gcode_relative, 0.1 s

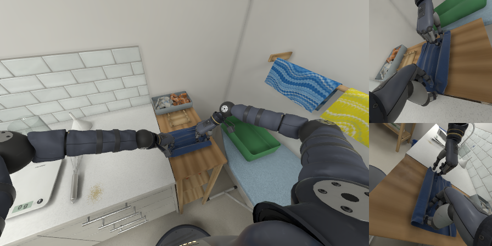R 499 -269 930, 0 0 -100, 18 98 0, 14, tips 15 26 124, 15 67 125, 6 44 74, -10 41 66, -22 39 60. L 500 -77 930, 0 0 -100, -57 82 0, 11, tips 15 -29 124, 15 -65 125, 6 -43 74, -10 -40 66, -21 -40 59. Base. Head -20 46. Camera 126 -28 1509, 66 -24 -72, -34 -94 0

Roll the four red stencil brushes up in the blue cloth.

T1 G91 G1 X0.1 Y-0.1 Z2.9 A0.0 B0.0 C0.0 S14.3
T2 G91 G1 X0.3 Y0.4 Z1.9 A0.0 B0.0 C0.0 S11.5
T2 M100 (index) 0.2 -1.2 0.0
